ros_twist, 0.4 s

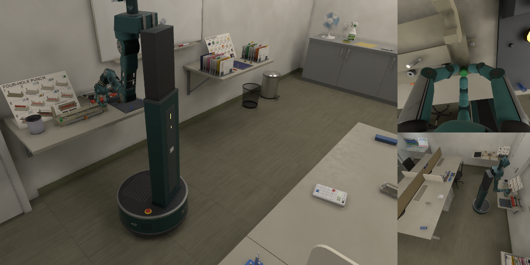R 444 -122 51, 1 0 -100, -88 -47 -1, 23, tips 0 -20 153, 17 10 152, -17 10 152. Base. Camera -908 1329 950, 32 -79 -52, -92 -39 2

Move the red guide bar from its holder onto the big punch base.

twist: {linear: {x: 0.041, y: -0.043, z: 0.140}, angular: {x: -0.02, y: -0.03, z: 0.04}}
gripper: {position: 0.031}
thumb: {thumb_x: 0.000, thumb_y: -0.015, thumb_z: 0.000}
index: {index_x: 0.014, index_y: 0.008, index_z: 0.000}
middle: {middle_x: -0.014, middle_y: 0.007, middle_z: 0.000}
cmd_vel: {linear: {x: 0.000, y: 0.000}, angular: {z: 0.000}}
